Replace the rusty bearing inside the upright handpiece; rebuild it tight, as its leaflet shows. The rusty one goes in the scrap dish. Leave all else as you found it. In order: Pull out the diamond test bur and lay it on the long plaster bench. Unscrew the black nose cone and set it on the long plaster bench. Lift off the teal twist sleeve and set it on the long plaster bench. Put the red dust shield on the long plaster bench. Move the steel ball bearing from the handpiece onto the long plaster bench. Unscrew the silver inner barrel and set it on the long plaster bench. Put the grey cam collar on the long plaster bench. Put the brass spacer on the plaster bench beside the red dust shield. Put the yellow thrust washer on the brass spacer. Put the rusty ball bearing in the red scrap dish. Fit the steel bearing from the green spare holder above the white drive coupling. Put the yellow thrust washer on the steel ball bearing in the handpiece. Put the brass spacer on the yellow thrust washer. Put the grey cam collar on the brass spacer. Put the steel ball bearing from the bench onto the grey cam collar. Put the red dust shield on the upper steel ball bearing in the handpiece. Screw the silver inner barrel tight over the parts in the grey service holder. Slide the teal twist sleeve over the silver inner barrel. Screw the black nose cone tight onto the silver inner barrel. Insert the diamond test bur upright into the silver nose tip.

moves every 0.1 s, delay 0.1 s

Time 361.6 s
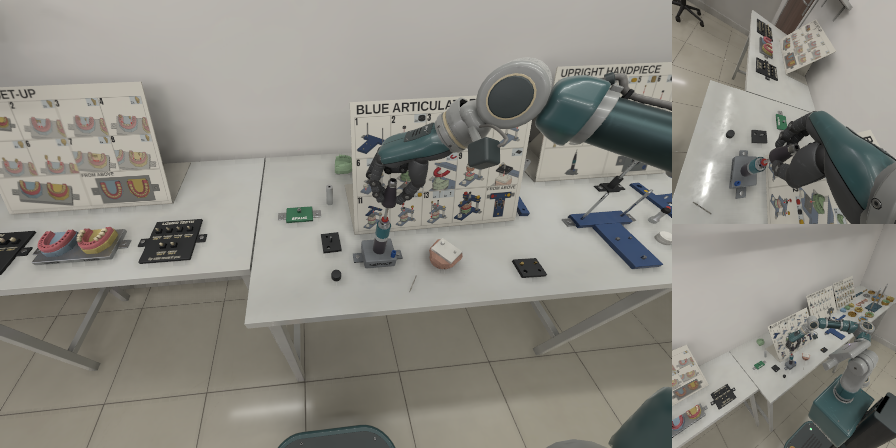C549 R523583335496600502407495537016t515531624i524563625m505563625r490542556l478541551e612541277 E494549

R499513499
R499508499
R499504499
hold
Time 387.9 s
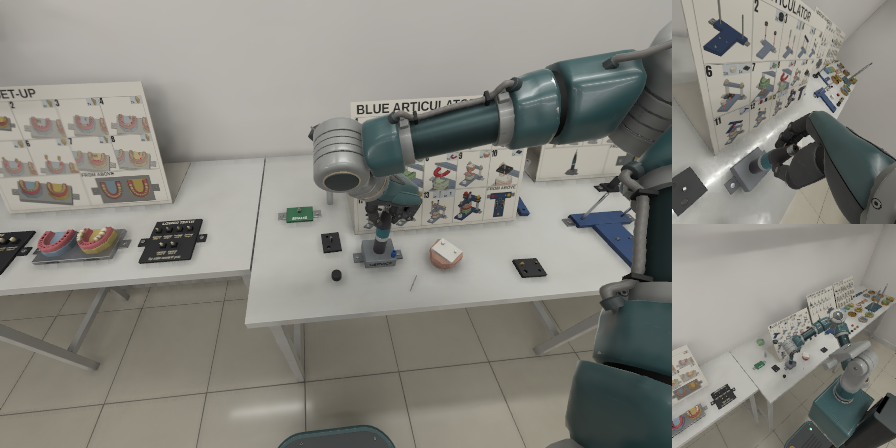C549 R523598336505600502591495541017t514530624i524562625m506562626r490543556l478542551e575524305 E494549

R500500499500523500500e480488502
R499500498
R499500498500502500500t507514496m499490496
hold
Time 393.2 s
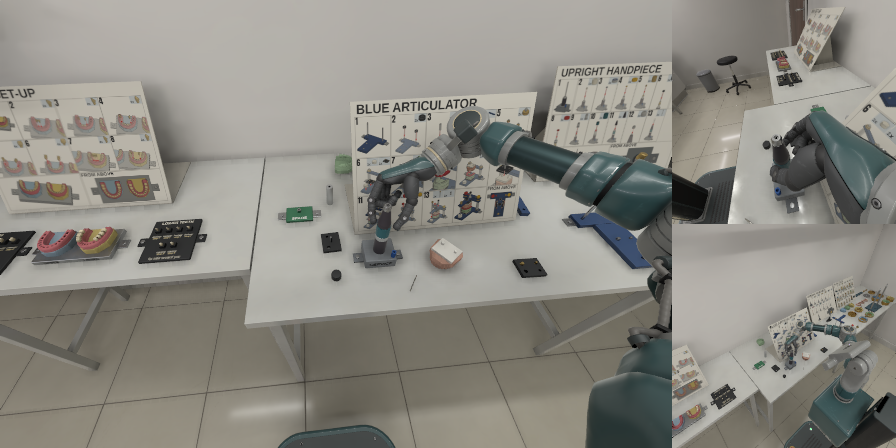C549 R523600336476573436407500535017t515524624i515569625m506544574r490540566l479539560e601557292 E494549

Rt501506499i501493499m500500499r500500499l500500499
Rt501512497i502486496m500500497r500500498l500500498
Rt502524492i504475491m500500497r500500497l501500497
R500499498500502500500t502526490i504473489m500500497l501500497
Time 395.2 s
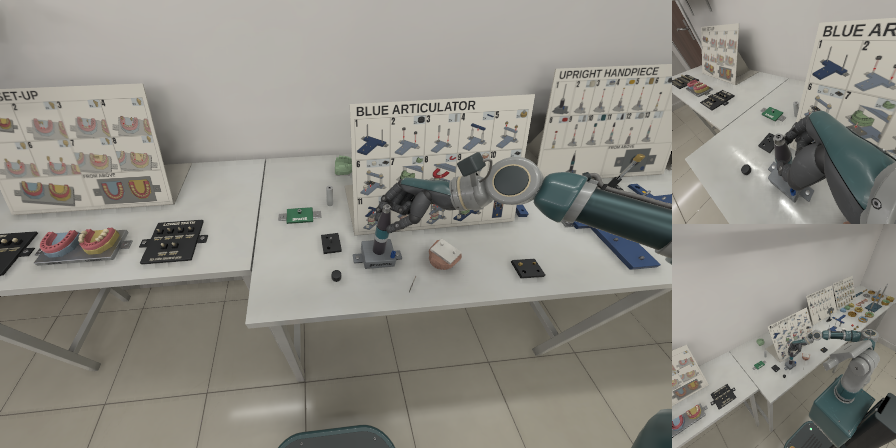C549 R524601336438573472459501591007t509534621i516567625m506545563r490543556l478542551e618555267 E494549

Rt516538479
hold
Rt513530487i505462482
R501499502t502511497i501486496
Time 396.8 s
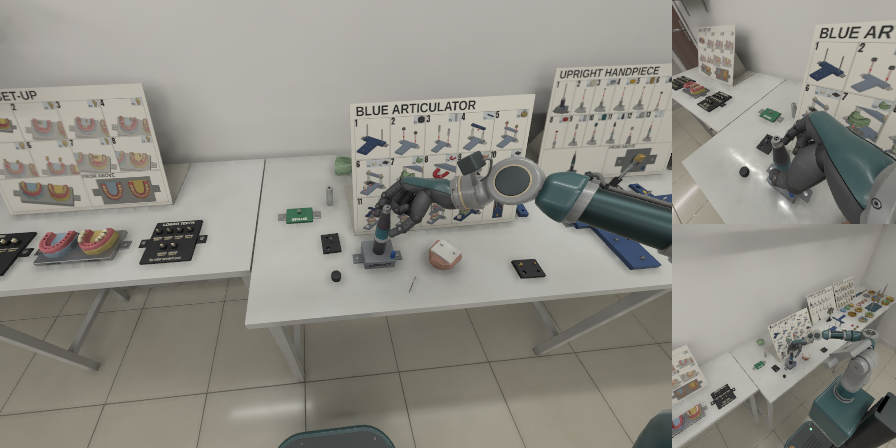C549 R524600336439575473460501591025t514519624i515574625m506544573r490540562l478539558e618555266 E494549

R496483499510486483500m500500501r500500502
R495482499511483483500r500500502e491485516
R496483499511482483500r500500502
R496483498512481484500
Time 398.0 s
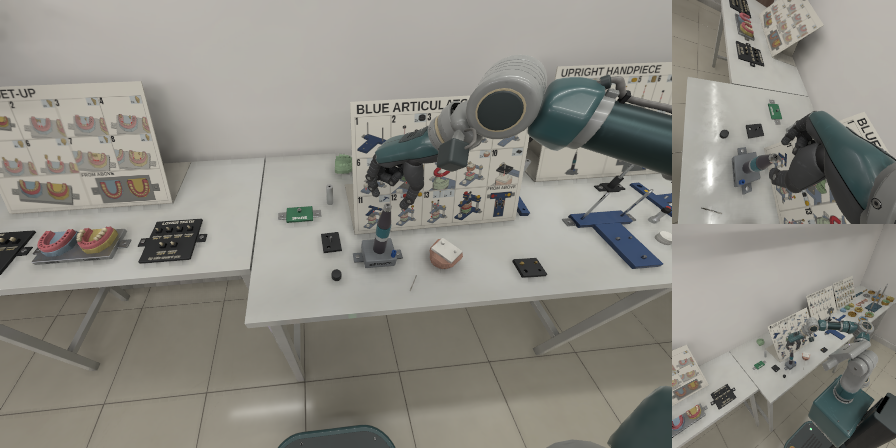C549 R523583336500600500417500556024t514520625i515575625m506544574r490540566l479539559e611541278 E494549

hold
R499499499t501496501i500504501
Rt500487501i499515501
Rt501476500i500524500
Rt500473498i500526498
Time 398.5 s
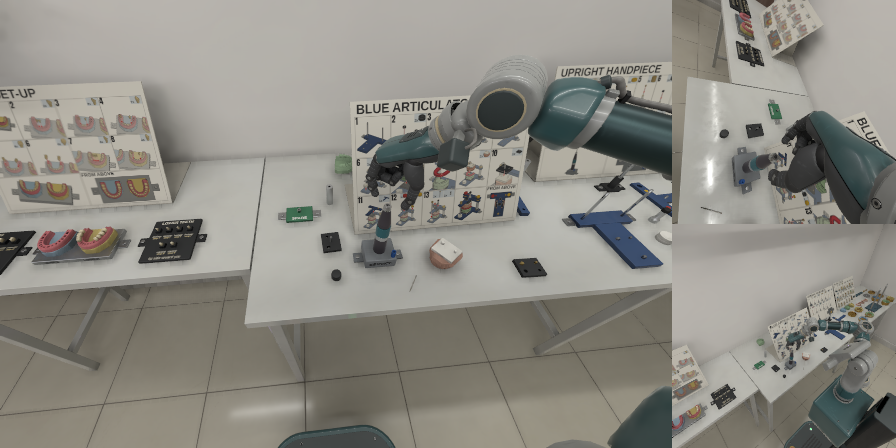C549 R523583336500600500417500556031t515515625i515580626m506544574r490540566l479539559e611541277 E494549

Rt500480497i501517497
hold
hold
hold
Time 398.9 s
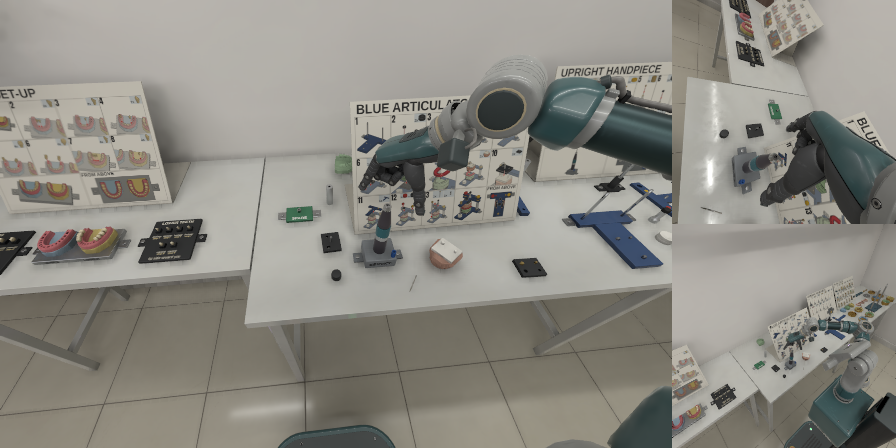C549 R523583336500600500417500556070t515489623i515604624m506544574r490540566l479539559e611541277 E494549

hold
R503499495t501510501i500495501
R508500489501500501500t501515501i500489501
R517504480502500502500t500516498i500488501
R525509472502500502500t500512492i500491499
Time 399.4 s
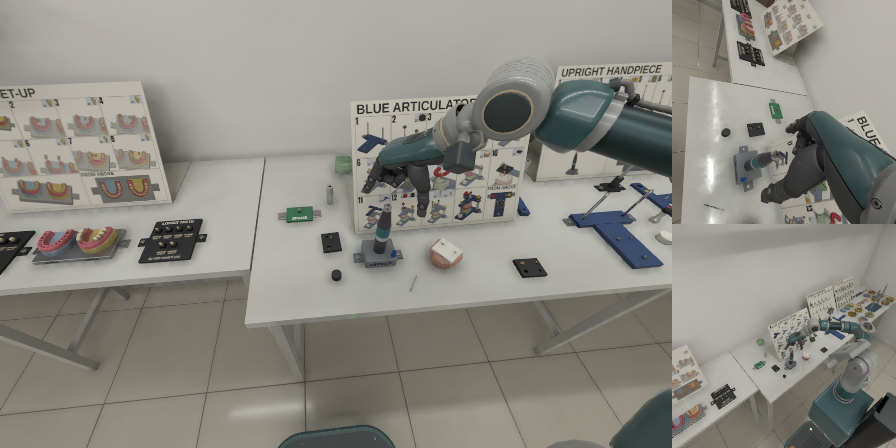C549 R526584333499600501417499556055t516499624i515596626m506544574r490540566l479539559e615544271 E494549

R529519468501500503500t500513484i500491491
R528528469501499503500t501510485i500489484
R520530477501499502500t501511490i501489484
R511529486t501512496i501490490
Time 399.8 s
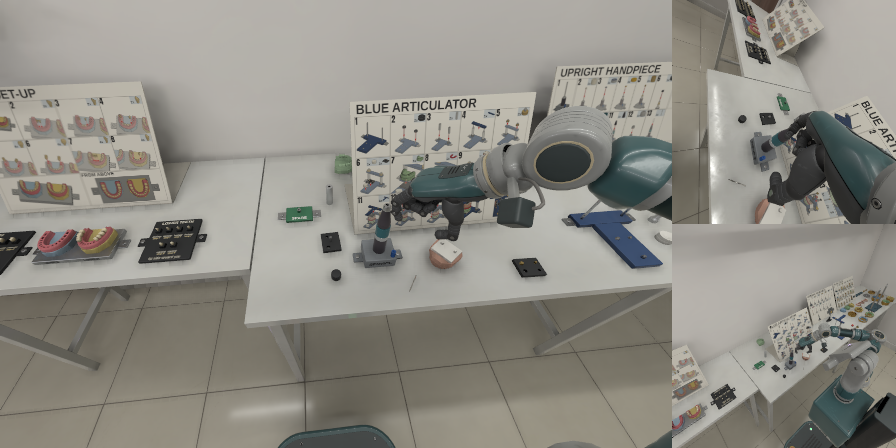C549 R537591322495600503417494555034t516514611i515583618m506544574r490540566l479539559e621552256 E494549

R504529494t501511498i502490496
R501531498500500500500t501511499i501490499
R500535499i501489500
R500537499t500504500
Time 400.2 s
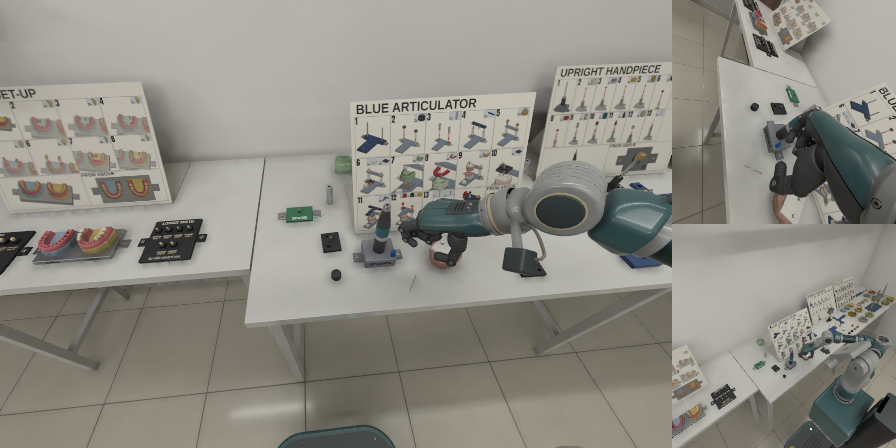C549 R540606318494600503417493555013t517528606i517569608m506544574r490540566l479539559e623556249 E494549

R499531499t500502500
R499524499t500499500i501497499
R499518499t500505496i502488494m500500498r500500498l500500499
R499514499t500499500i500498500m499500500r500500501l500500501
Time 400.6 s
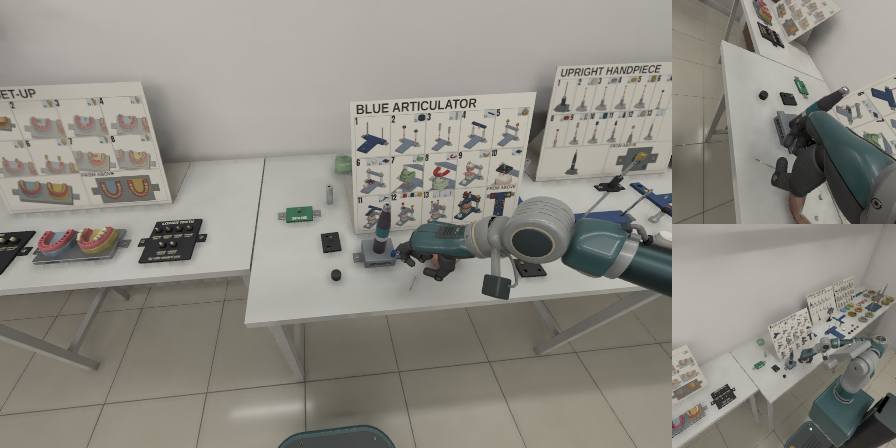C549 R540618318494600503417494555007t517531606i518563608m506544574r490540566l479539559e623557251 E494549

R499512499t500502499i500498499m499500500r500500501l501500500
R499511499t501511496i501493497m500500498r500501499l500500499
R499508499t500501501i500501501m501500500r500501500l501500500
R499506499i499504502
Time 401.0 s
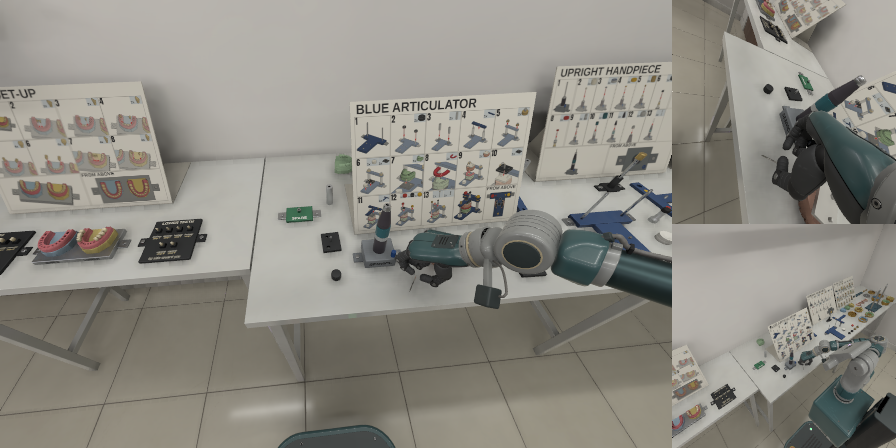C549 R540624318494600503417494555001t518534604i519557606m506544573r490540566l479539559e622557252 E494549

Rm500500502r500500501l500500501
R499501499
hold
hold
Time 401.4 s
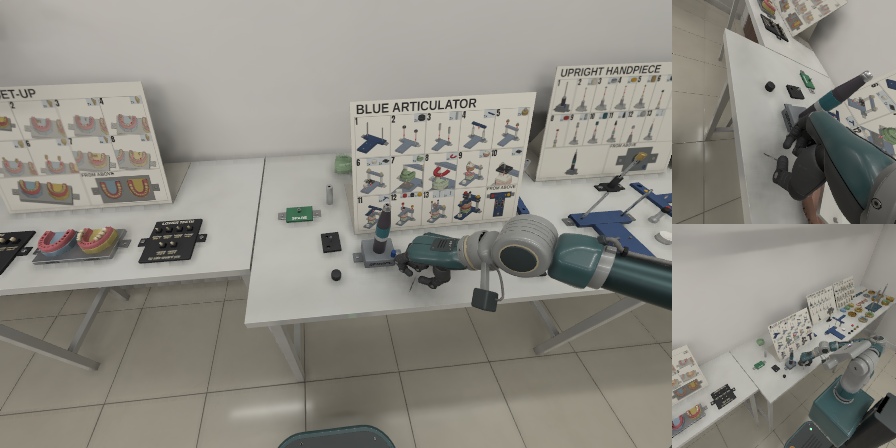C549 R540626318494600503417493555003t517533606i518561607m506543574r490541566l479539560e622557252 E494549

R499503499500497500500
R499506498500494500500
R498508498500493500500
R498508498501494500500
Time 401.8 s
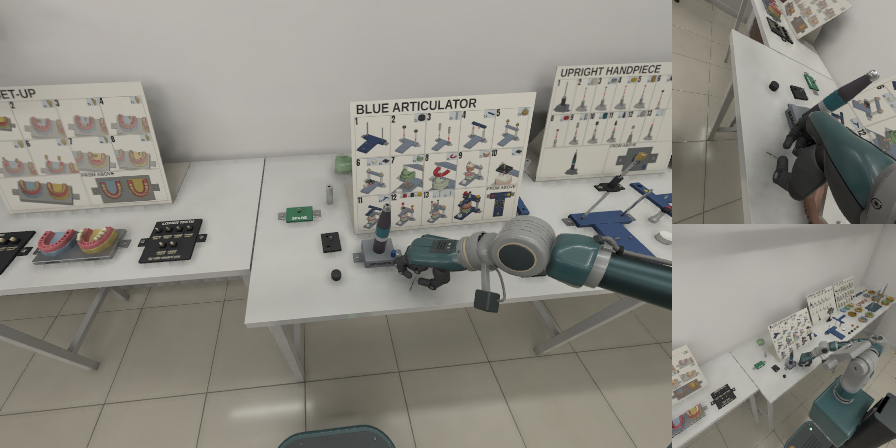C549 R540627318494600503414493550003t517533606i518561607m506543574r490541566l478539560e622557253 E494549

R498508499501496500500
R499507499
R499505499e500498503
R499505499e500498503
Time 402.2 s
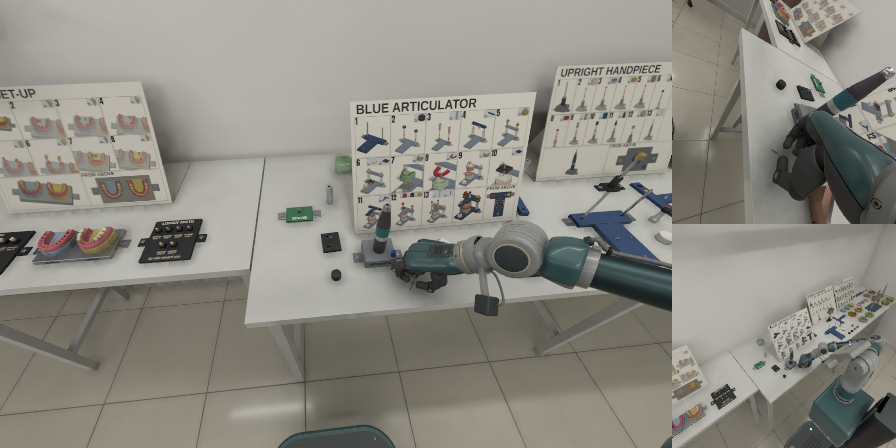C549 R540631318494600503411493546004t517533606i518561607m506543574r490541566l478539560e622558255 E494549

R499504499e500499502
R499503499
hold
hold
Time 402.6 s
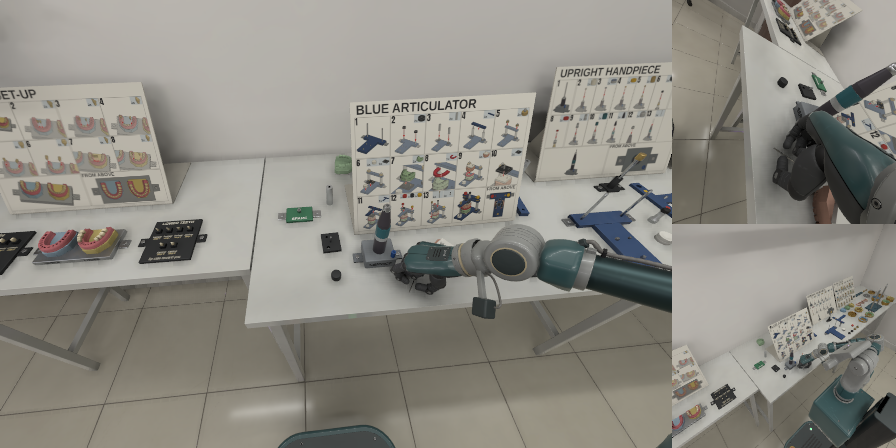C549 R540633318494600504412493546003t517533606i518561607m506543574r490541566l478539560e621557256 E494549

Rt500502500i500498500
Rt500505500i500496500
Ri500495500
Ri501495500
Ri501495500
Ri501495500
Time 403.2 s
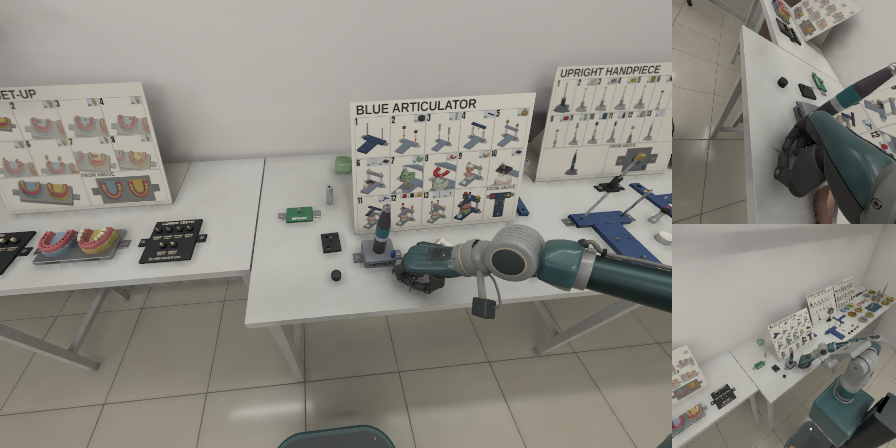C549 R540633318494600503412493546000t517538606i519556608m506543574r490541566l478539560e621557256 E494549

Rt500501500i500496500
Rt500503501
hold
Rt500500499
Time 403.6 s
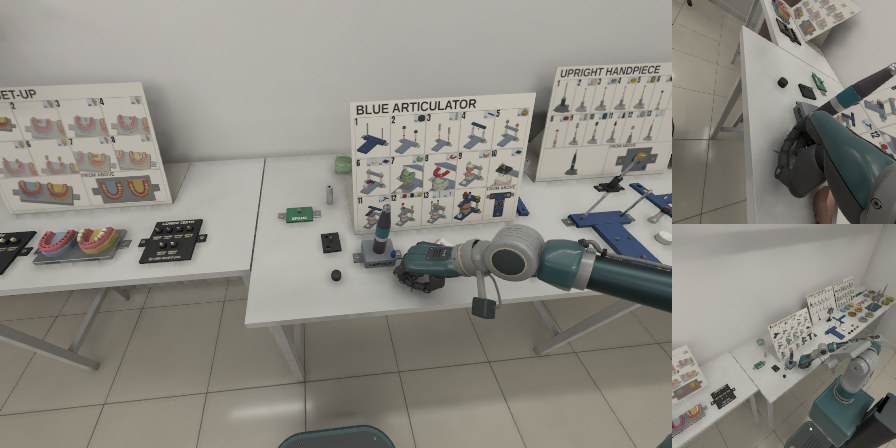C549 R540633318494600503412493546000t517539607i519552608m506543574r490541566l478539560e622557256 E494549

Rt501502498i501496498m500500499r500500499l500500499
Rt501503497i501496497m500500497r500500497l501500497
Ri501495497
Rt500504498m500500497r500500497
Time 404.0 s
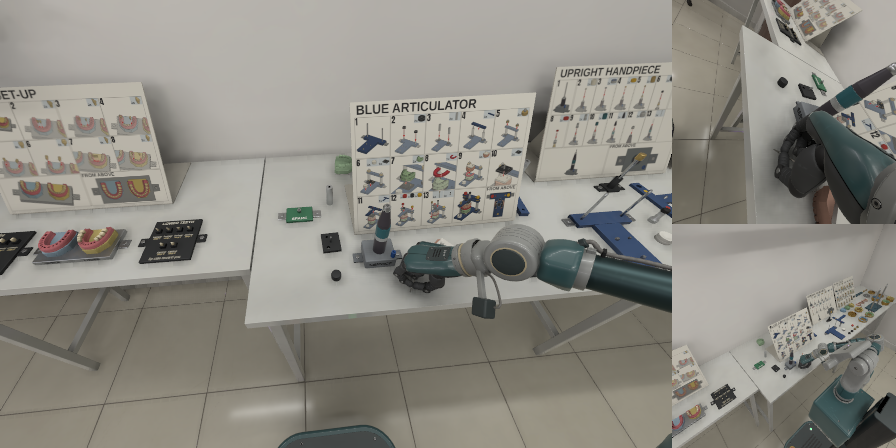C549 R540633318494600503412493546000t518539606i519551608m506543572r490541564l479539557e621557256 E494549

Rm500500497r500500497l501500497
Ri501496498m500500497
R499500499m500500497r500500497
Rm500500497r500500497l500501498
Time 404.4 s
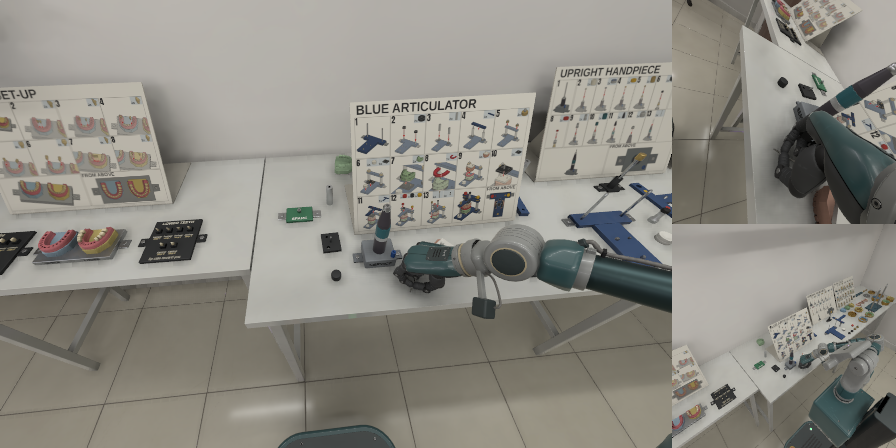C549 R540633318494600503412493546000t518539606i519551608m506544569r490540561l479539555e622557256 E494549

R499498499
R499496499m500501498r500501498
R499494499
R499492499m500501498l500501499
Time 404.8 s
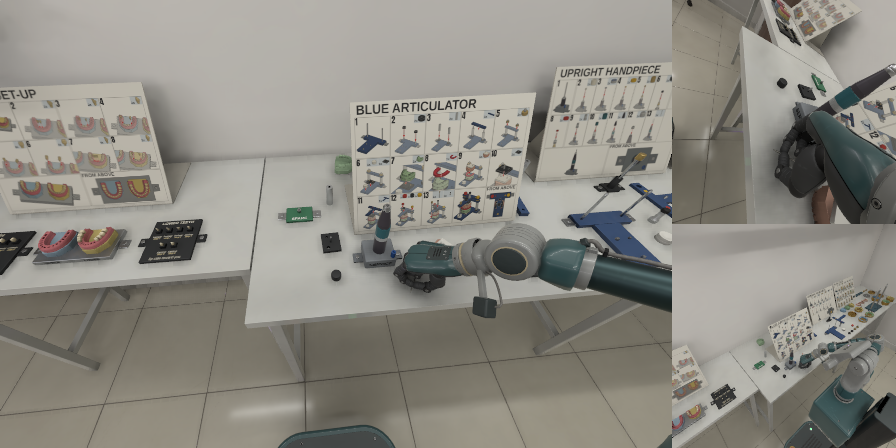C549 R540632318494600503412493546000t518539606i520551608m506544566r491541558l479540553e622557256 E494549

R499489499
R499488499r499501499
R499489499
R499491499
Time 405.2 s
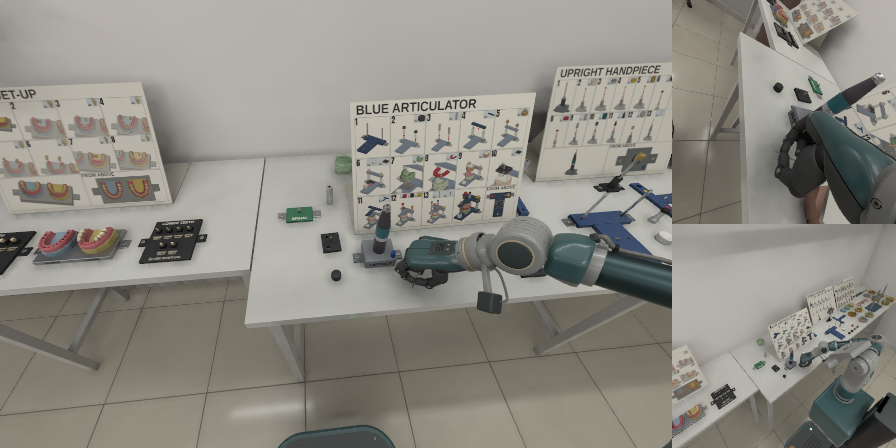C549 R540627318494600504412493546000t518539606i520551608m506545564r490542557l479541552e622557254 E494549

hold
hold
hold
R499491499
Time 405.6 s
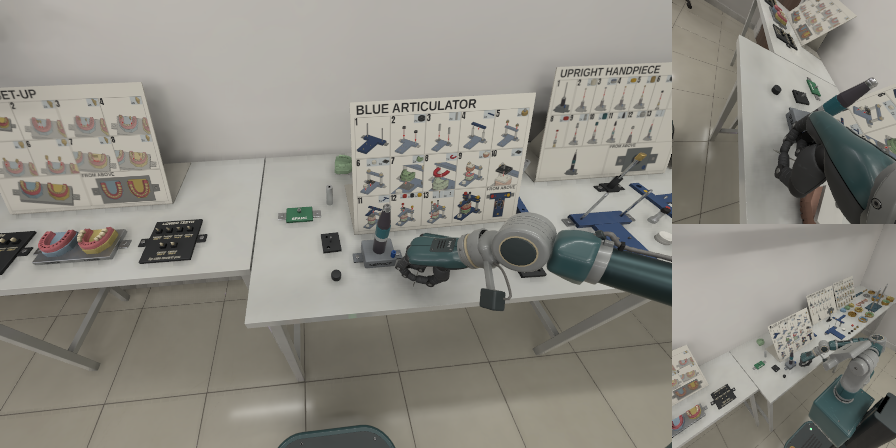C549 R540626318494600503412493546000t518539606i520551608m506545564r490542557l479541552e622557254 E494549

R498482499
R498472500499501500500
R497465502497504500500
R493457509493510503500
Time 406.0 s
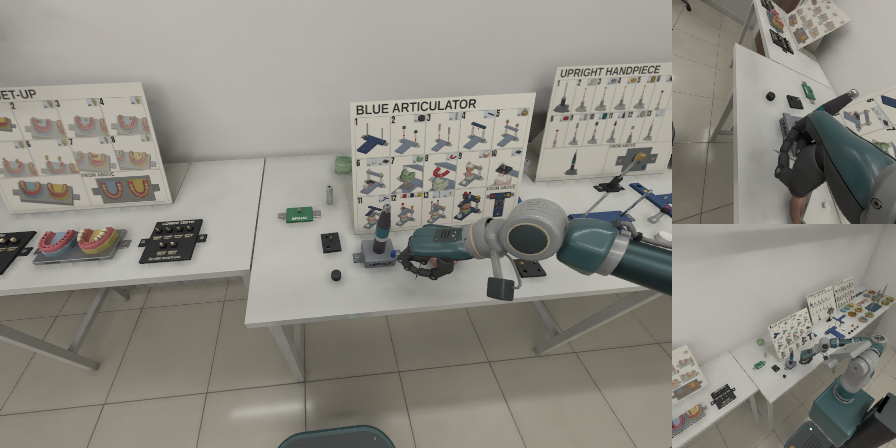C549 R539617318494600502412493547000t518539606i520551608m506545564r490542557l479541552e622556252 E494549

R490452514490515505500
R490449514491515505500
R491449512492513504500
R490457514490516507500e495487514
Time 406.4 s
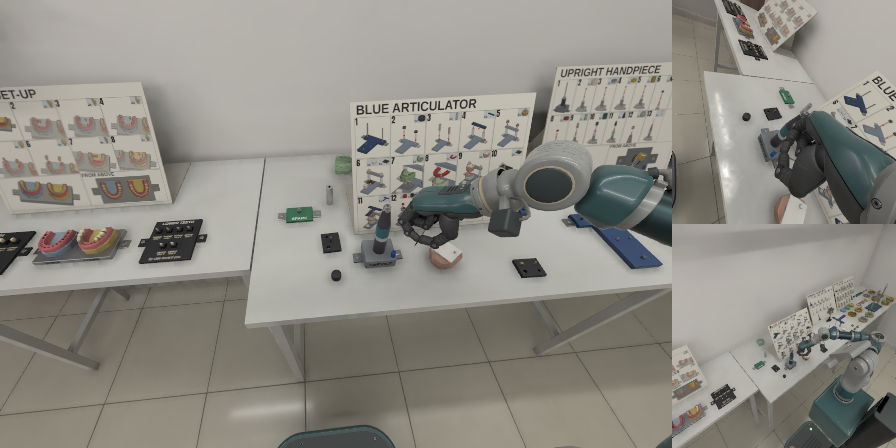C549 R536596323487599492424495564000t518539606i520551608m506545564r490542557l479541552e621553256 E494549

R487466520488522510500e494486516
R486468523488525513500e494487514
R486467522488525515500
R487469517488521519500
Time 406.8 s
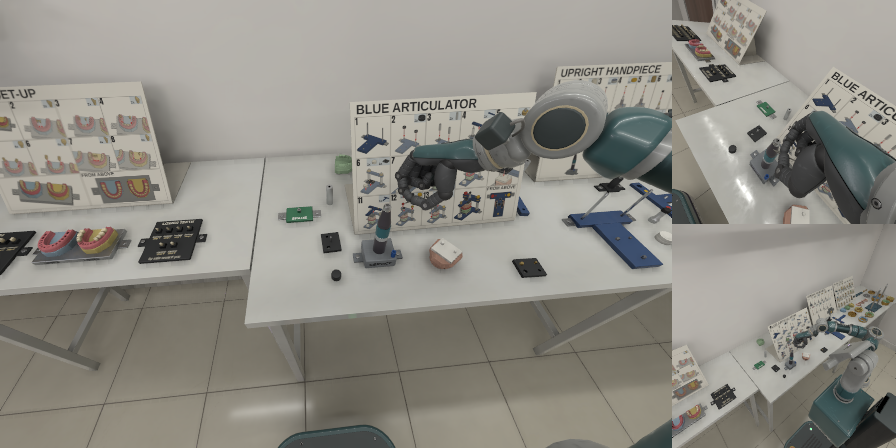C549 R530581332467593482449498586000t518539606i520551608m506545564r490542557l479541552e619548263 E494549

R488476512488516523500
R491491506488510528500
R493505501489505530500
R495513499490502531500
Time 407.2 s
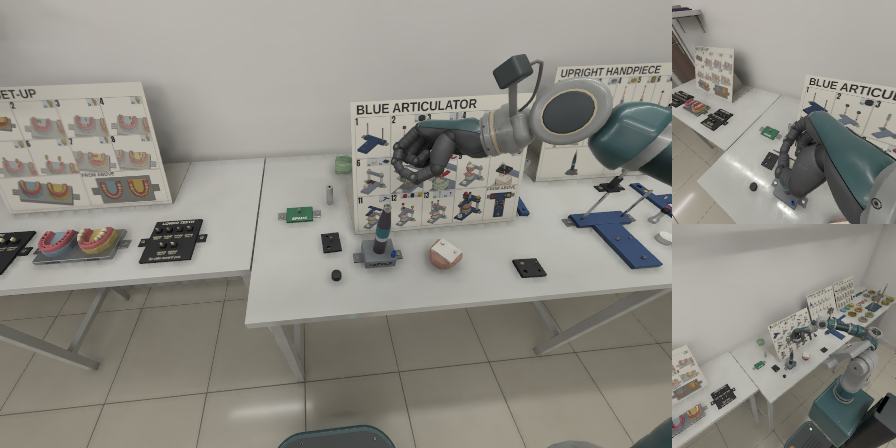C549 R524573336433571476468501595000t517539606i520551608m506545564r490542557l479541552e619548264 E494549

R495515498491501530500
R497511499494501521500
R498505499496500512500
R497502498498500507500
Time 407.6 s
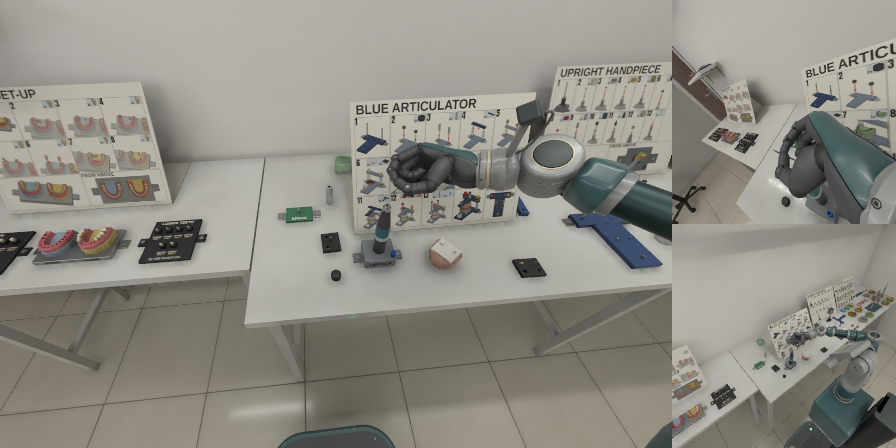C549 R522577336413539471469500595000t517539606i520551608m506545564r490542557l479541552e620555260 E494549

R497503498498500506500
R498503498498500506500
R498503498498500506500
R497502498498500506500
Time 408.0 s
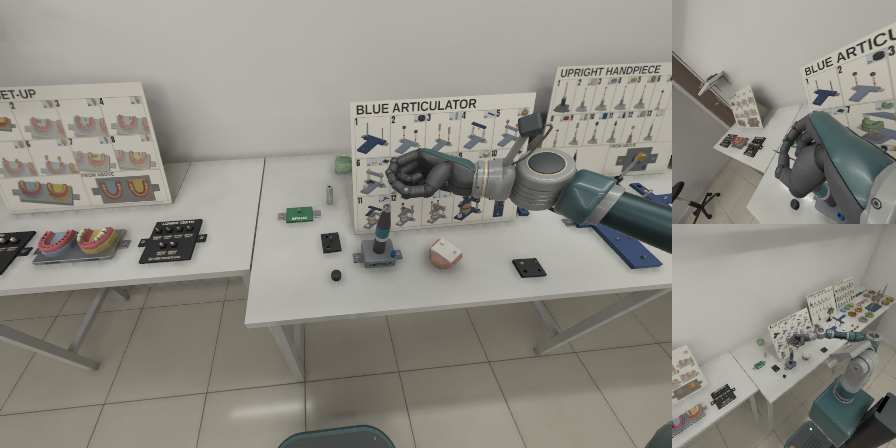C549 R521578336409530470469500595000t517539606i520551608m506545564r490542557l479541552e620556261 E494549

R497502499498500506500
R497503499498500506500e499521498
R498503498498500506500e499526496
R498503498498500508500e498526497
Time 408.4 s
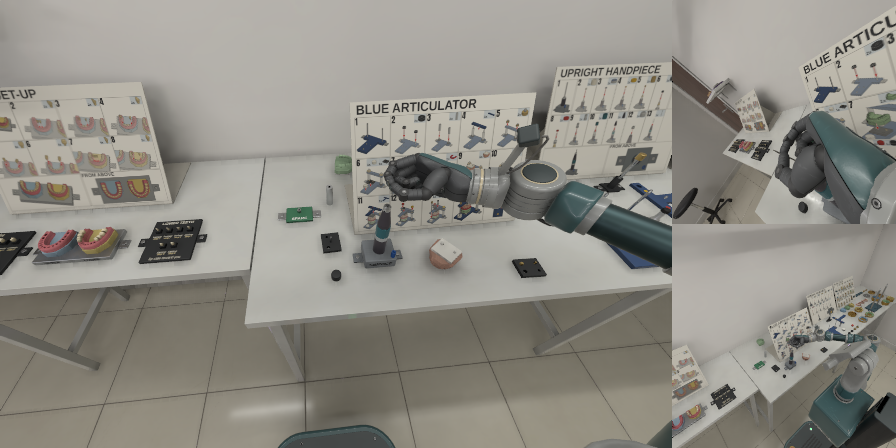C549 R520579336407520469469500595000t517539606i520551608m506545564r490542557l479541552e620564260 E494549

R498504498497500509500e497529496
R498505498497500510500e495532496
R499506499498500508500e496526495
R499506499t502504498e497516497
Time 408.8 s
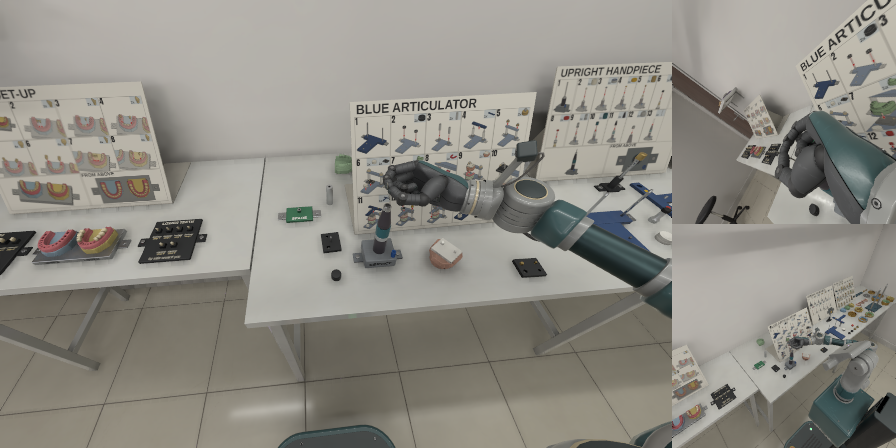C549 R520580335405506469469500595000t517539606i520551608m506545564r490542557l479541552e618576259 E494549

R499505499e498509498
R499503499e499506498
R499502499e499504499
Re500502499
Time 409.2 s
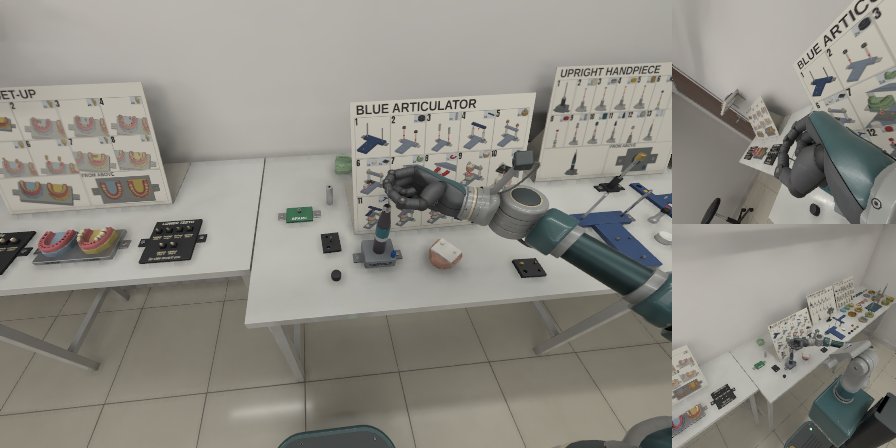C549 R520582335405505469469500595000t518539606i520551608m506545564r490542557l479541552e618579258 E494549

hold
hold
hold
R500501500498500504500e497511498
R500502501497500508500
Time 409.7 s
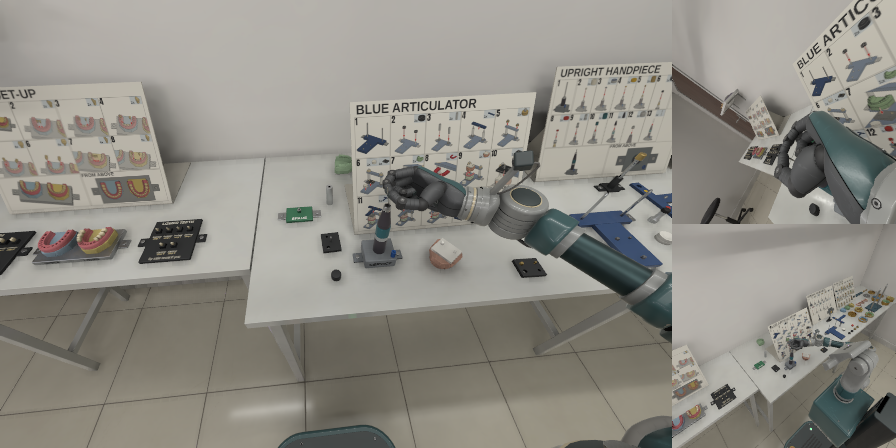C549 R520582335405503469469500595000t518539606i520551608m506545564r490542557l479541552e617581258 E494549

R500503501497500508500e494522496
R500503500499500505500
R500503499e496512497
R499502499500500501500e497509497
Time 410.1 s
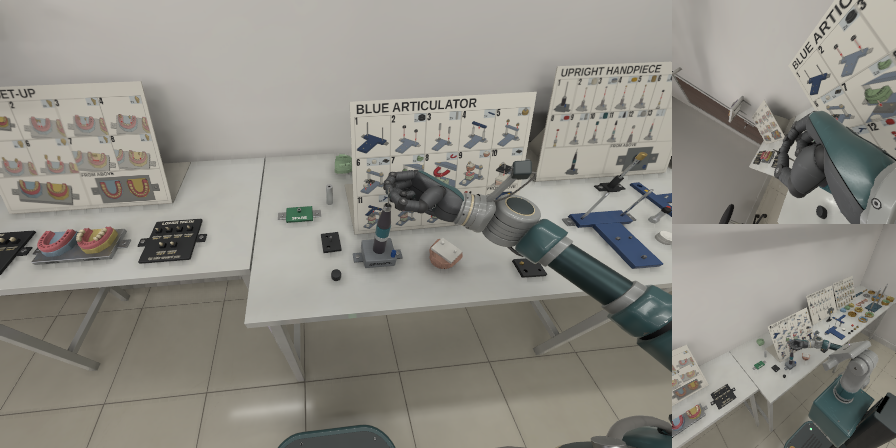C549 R521583336405495469469500595000t518539606i520551608m506545564r490542557l479541552e615586257 E494549

R499503499e497508498
R499503499e498507498
Re499504498
hold
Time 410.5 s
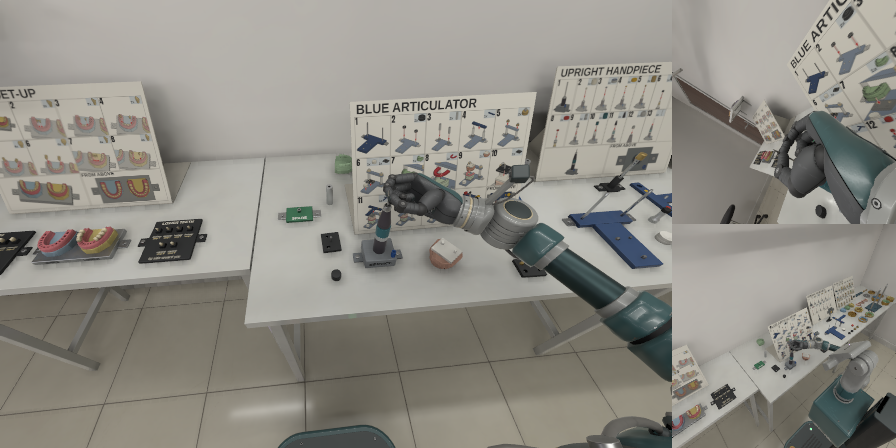C549 R521584336405494469469500595000t518539606i520551608m506545564r490542557l479541552e614590256 E494549

hold
hold
R499498499
R499497499e499504498
R499496499e498506498
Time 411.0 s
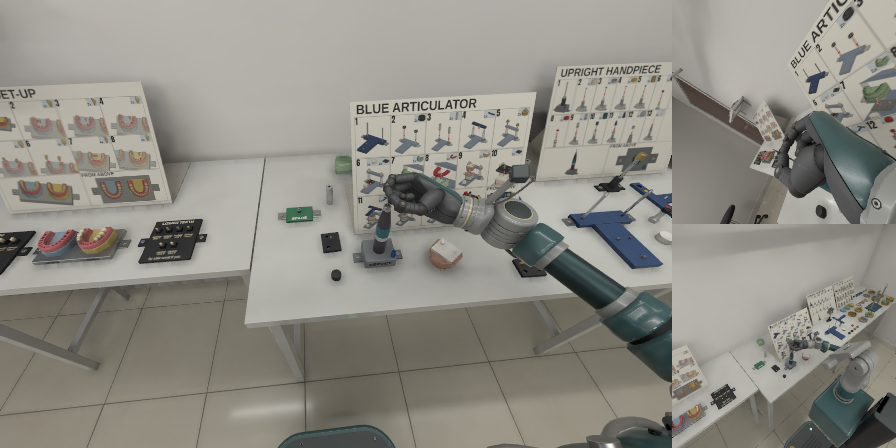C549 R521584336405494469469500595000t518539606i520551608m506545564r490542557l479541552e614590256 E494549

R499496499e498505498
hold
hold
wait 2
Re498506499
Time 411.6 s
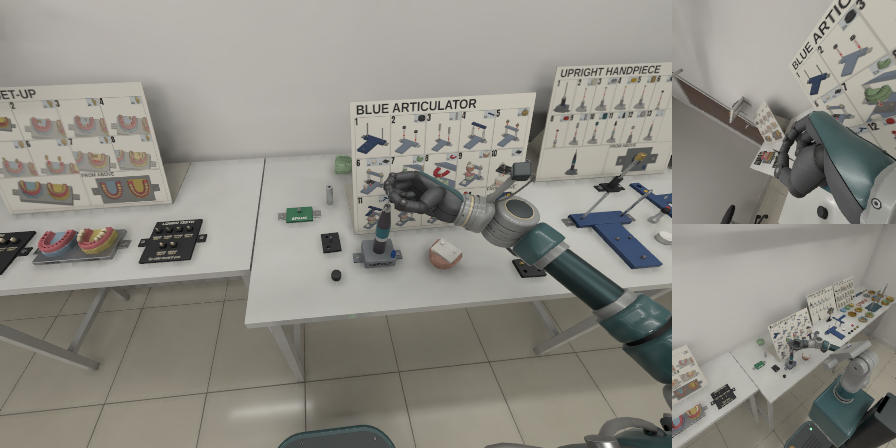C549 R521583336405494469469500595000t518539606i520551608m506545564r490542557l479541552e613592256 E494549

R499501500
R499502500e496509498
R499502499e496509497
R499503499e496508497
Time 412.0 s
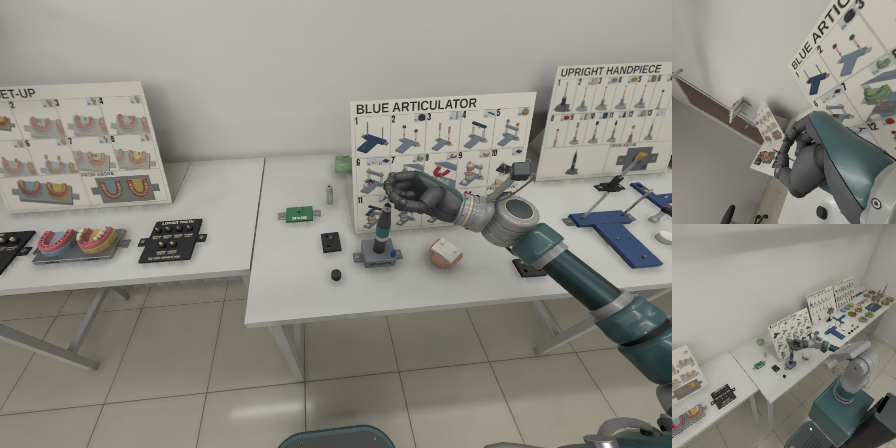C549 R521584336405494469469500595000t518539606i520551608m506545564r490542557l479541552e612595255 E494549

R499503499e497507497
R499502499e497507498
hold
hold
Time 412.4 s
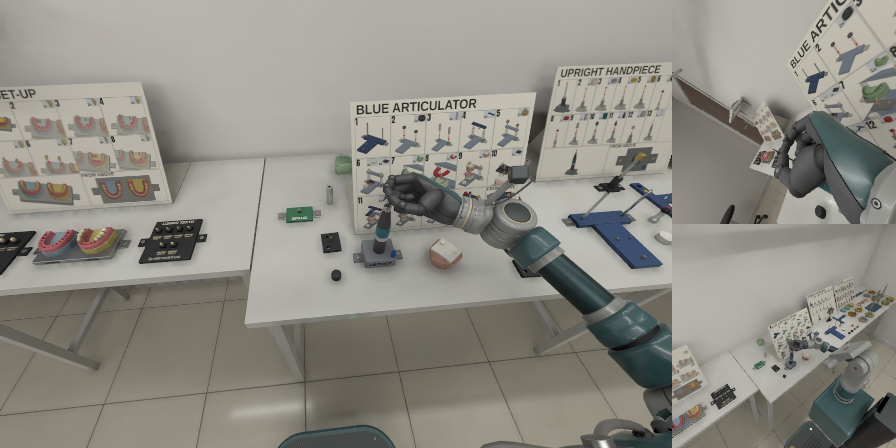C549 R521585336405494469469500595000t518539606i520551608m506545564r490542557l479541552e611597255 E494549

hold
R499501499
R500503499e496508497
R500505499e494511496
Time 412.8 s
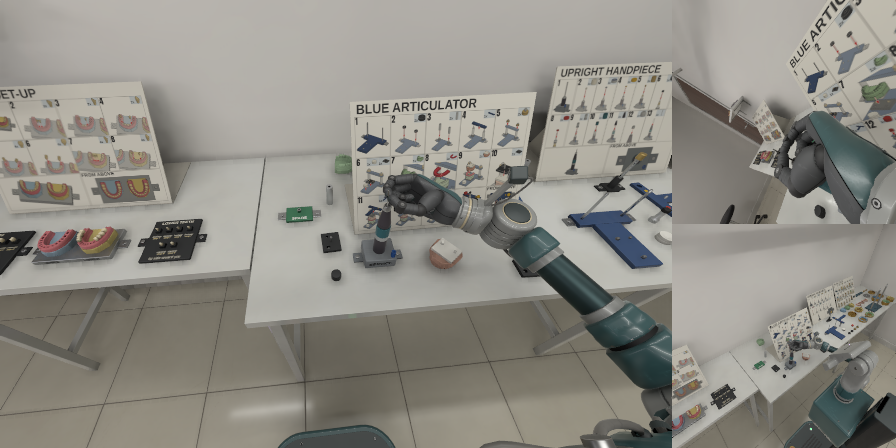C549 R521585336405494469469500595000t518539606i520551608m506545564r490542557l479541552e610598255 E494549

R499506499e494511496
R499505498e495509497
R499504498i500498499e496508497
R499502499500500500500t500501500i500499500
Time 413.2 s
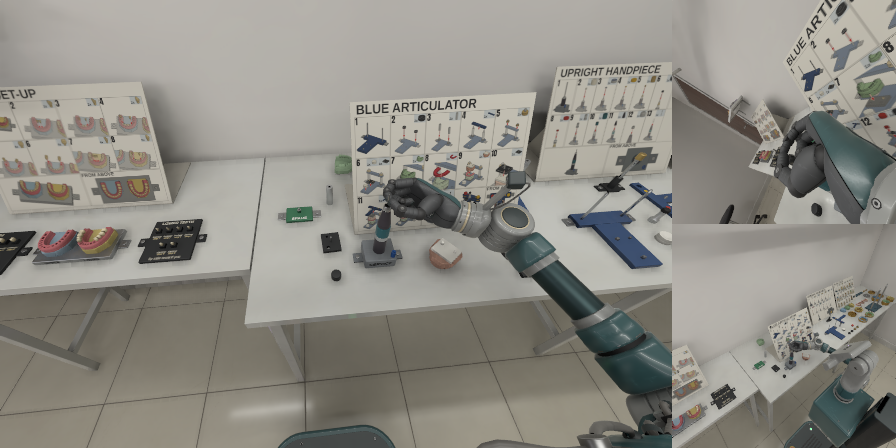C549 R521588336405494469469500595000t519539606i520551608m506545564r490542557l479541552e608603253 E494549

Rt500499500i500501500
Rt499498500
Rt500497500i500502500
Rt500497500i500503500
Rt500494500i499508500m500499504r500499502l500499502
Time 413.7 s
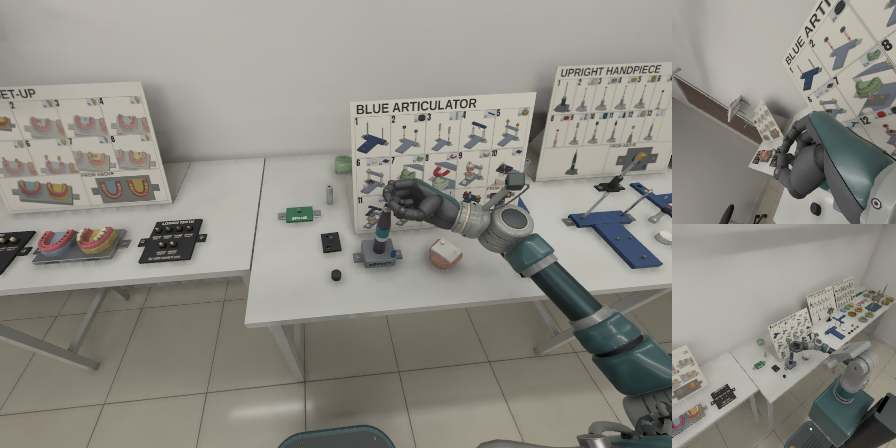C549 R521588336405494469469500595000t518536606i520553608m506545564r490542557l479541552e608603253 E494549

Rt499497500m500499507r500499504l500499504
R499499499m500499507l500499503
Ri499502500m500500506
Rr500500502l500500502
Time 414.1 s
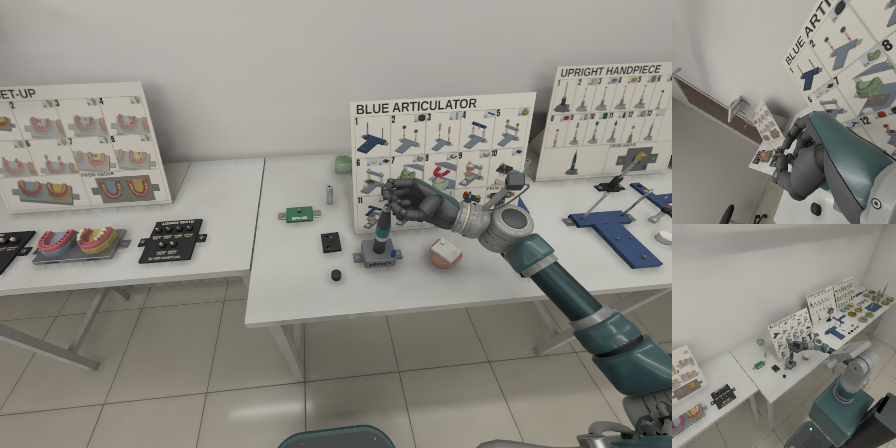C549 R521588336405494469469500595003t518533606i519560608m506543572r490541561l478540555e607603253 E494549

Rr500500502
Rm500500501r500500502
Rr500500502l501500502
Rr500500502
Rr500500502
R501499499l500500501
R504499500r500499501l500499501
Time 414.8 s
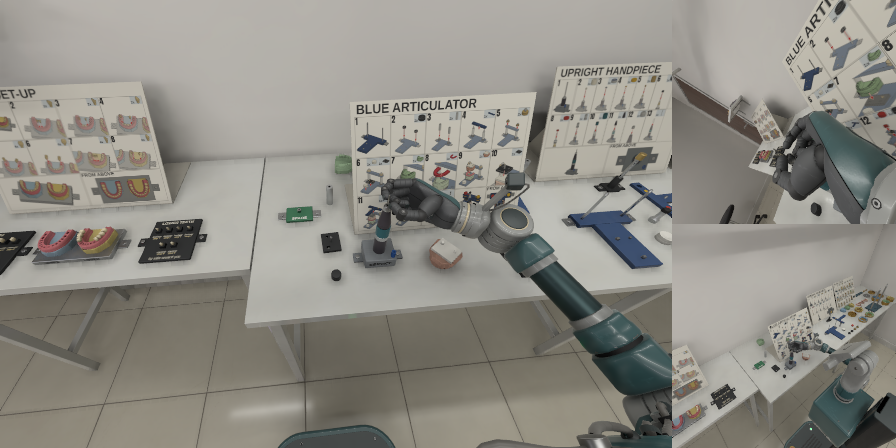C549 R521588336405494469469500595003t518533606i518561608m506543574r490541565l479540559e608603253 E494549

R508499502
R510500503e497505498
R512500503e495509497
R513499503t500497500i500503500
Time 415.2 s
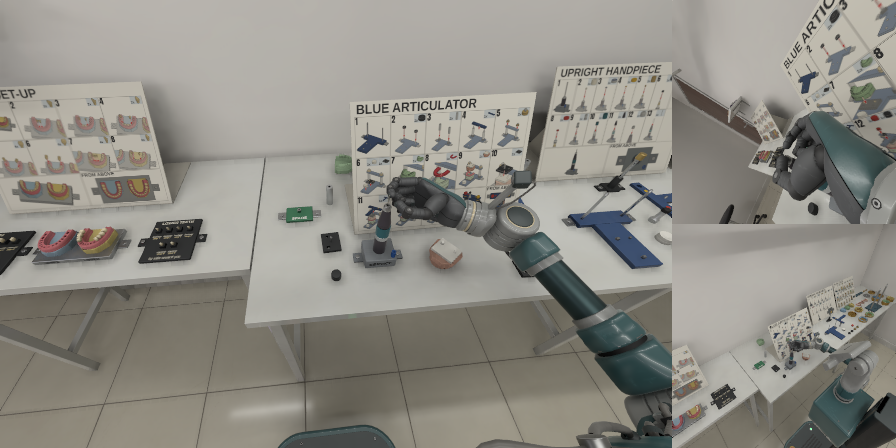C549 R524588337405494469469500595003t518533606i518561608m506543574r490540566l478539560e607603253 E494549

R511496503501500498500t500492501i499508500
R508492502502500495500t499486500i498513499
R511485503503500490500t498484502i498516501
R516479504505500485500
